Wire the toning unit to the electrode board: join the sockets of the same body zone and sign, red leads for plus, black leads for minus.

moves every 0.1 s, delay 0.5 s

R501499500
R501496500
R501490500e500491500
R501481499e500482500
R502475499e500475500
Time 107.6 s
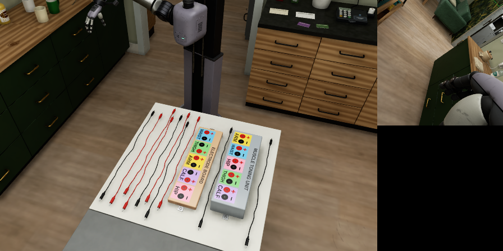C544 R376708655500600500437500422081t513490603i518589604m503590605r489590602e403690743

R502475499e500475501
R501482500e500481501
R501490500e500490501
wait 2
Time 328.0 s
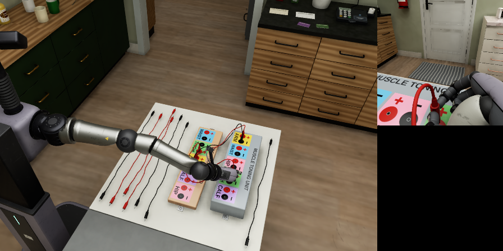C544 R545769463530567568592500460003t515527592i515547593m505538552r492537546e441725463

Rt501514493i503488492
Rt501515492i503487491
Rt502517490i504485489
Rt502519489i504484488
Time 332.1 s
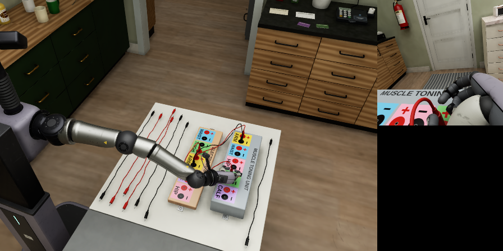C544 R545767463538547580591500458010t515524591i515555591m505536562r492534555e440724461

Ri501495500
Ri501495500
hold
Rt500501500
Rt500499499i500498499
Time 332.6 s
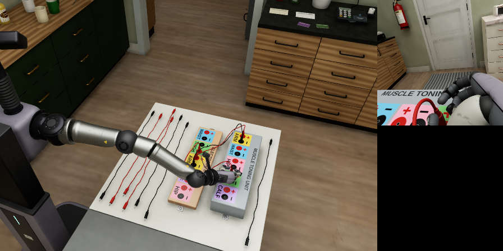C544 R545767464537547580591500458007t515525591i515554592m505536562r492534555e440723461

Rt501504497i501494496m500500498r500500499
Rt501511494i502488493m500500497r500500497
R498500500t502515492i503486491
R498501499i502488493m500500497
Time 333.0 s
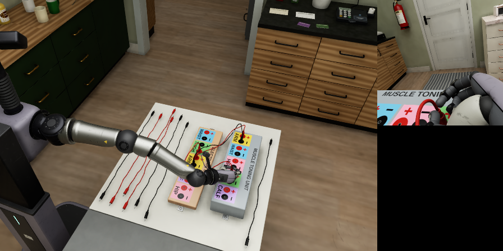C544 R545767465538547580591500458001t515528591i516548592m505536562r492534555e440723462

R497503498t501510495i501491495m500500497r500500498
R498505497t501505498i501495498r500500498
R498506498t500504499i500496499m500500497r500500498
R499506498t500503499i500497499r500500498
R500507499m500500497r500500498
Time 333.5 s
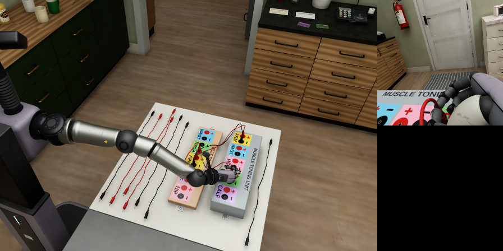C544 R545767465537547580591500458000t515531589i517543589m505536560r492534553e440723461

R500508499t499503499i500497499r500501498
R500507499t499502499m500501499
R499506498t499501500i500498500
R498507499i500499500m500501502r500500501
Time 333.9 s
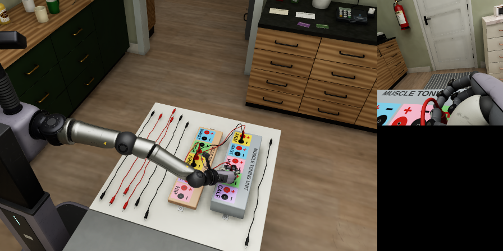C544 R545767464538547580591500458000t516531589i517543590m505536557r492534551e440725460

R498508499t499500500m500500503r500500502
R498508499i499500500m500500503r500500503
R498509498m500500503
R500509497i500499501r500499502
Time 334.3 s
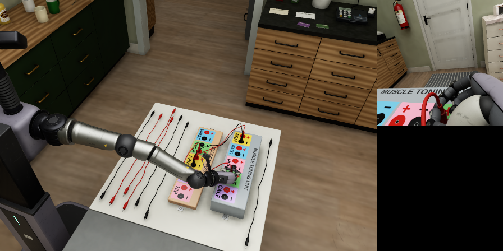C544 R545769464538547580591500458000t516530589i516543590m506537554r492535548e440728459

R500510497t498503500i500497500e497517496
R501511497500501501500t499505499i501496499m500500498r500500498e495520494
R500511499e495520494
Rt498503499i500498500
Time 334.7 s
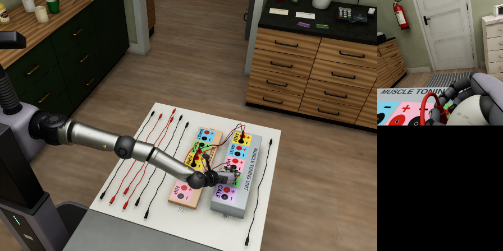C544 R545769464538546580591499458000t517530589i516544590m506537556r492535550e439729459

R499511500t498502499i500499500m500500498r500501499
Rt497501499m500500499
Rt497501500i499500501m500500501r500500501
Rm500500502r500499502
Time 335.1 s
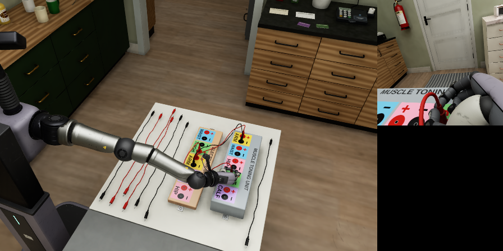C544 R546769464538546580591499458000t517530590i516543590m506537558r492534551e439733458

Ri500499501m500500502
R500509500
R501505500499500500500e503493506
R500502500m500500501e506483510
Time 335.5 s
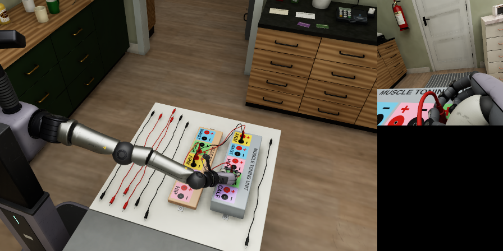C544 R546769464538546580590499457000t517530590i517543590m506537555r492535549e438736457

R498502501500500500500i499500501r500500501e507477511
R497500502m500500501e505478508
R496497502501500500500t498501499m500500501r500500501e504480505
R496496501t499501500
R497496500t501500500
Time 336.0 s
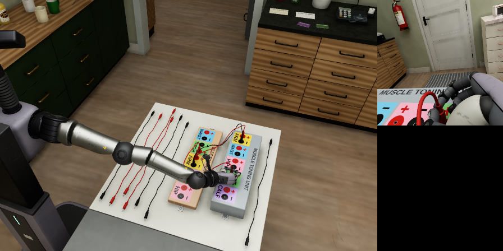C544 R546769464538546580590499457000t517529590i517543590m506537557r492534551e438735457

Rt501499500i500500499m500500499r500500499
Rt501497500i500502499
Rt500496500i500503499
Rt500494500i500507500m500500501r500500501
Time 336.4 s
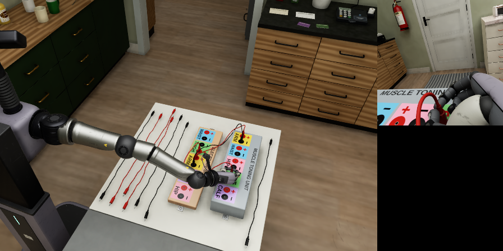C544 R546769464538546580590499457000t516529590i516544591m506537558r492534552e440729460

Rt499496500i499509500m500500502r500500502
Rt498499500m500500503r500500503
Rm500500503
Rr500500502
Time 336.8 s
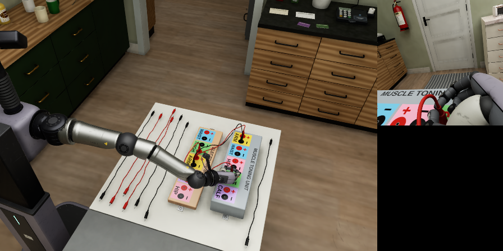C544 R545768464538546580590499457001t517528591i516545591m506537558r492534551e440726461

R497498501
R496497500499500501500i500500501m500500501
R495495499
hold
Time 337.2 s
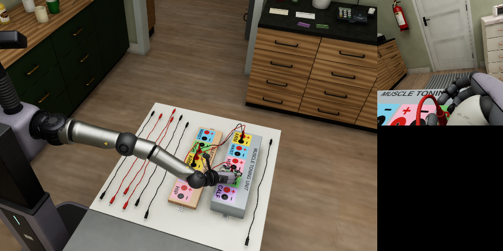C544 R545768464538546580590499457010t516523591i515554591m506537560r492534553e440726461

R497496500
hold
hold
R498497501
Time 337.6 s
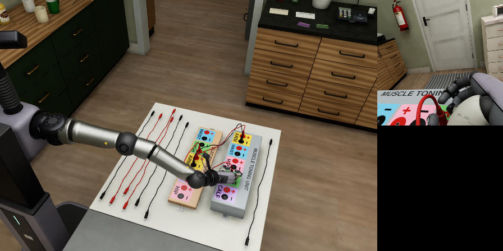C544 R545768464538546580590500457010t515524591i515555591m506537562r492534555e440725461

R498496500t500504500i500495500
Rt500505500
Ri501494500
hold
hold
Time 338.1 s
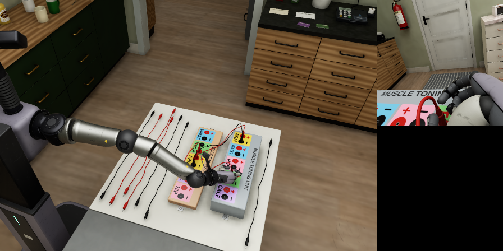C544 R545767464538547580590500457010t515524591i515555592m506537562r492534555e440723462

Rt500501500
hold
Rt500503498i500495498m500500499
Rt500502500i500499500m499500500
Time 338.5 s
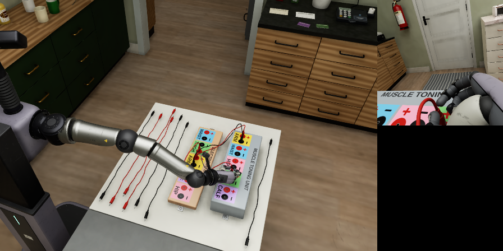C544 R545767464538547580590500457003t515528591i515550592m506537562r492534555e440723462

R499500501t500505498i501495498m500500499
R499502501t500501500i500502500m500500501
R499503501t499501500
R499504501t499500501
R499504501
R499503501
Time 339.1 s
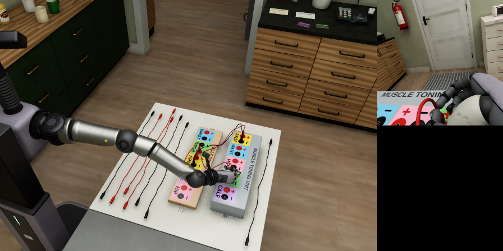C544 R545767464538547580590500457000t515530590i516546591m505537562r492534555e440723462

R499504500
R499505500t499501500
R500506500
R500507500i499500501
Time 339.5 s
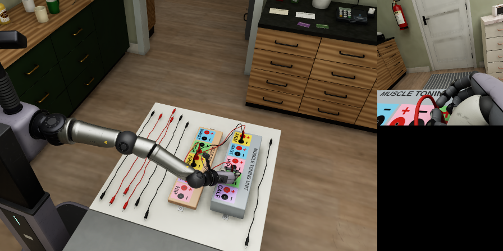C544 R545768464538547580590500457000t515531590i516548591m505537563r492534555e440725461

R500507501i499500501
R499507502t499505497i501496498m500500498r500500499
R499508501t500510495i502493496m500500497r500500498
R499507500t500511494i502491496
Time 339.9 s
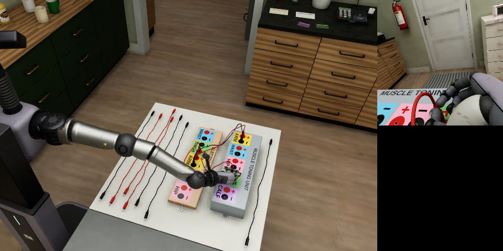C544 R545768464538546580590500457000t516531590i516548591m505537563r492534555e440727460

R501506499t499513493i501490495m500500497r500500498e496513497
R502506500r500500498e495520493
R501507501499500501500t498512493m500500497r500500498e495522491
R501508502t498511494i499492496r500500498e495516493
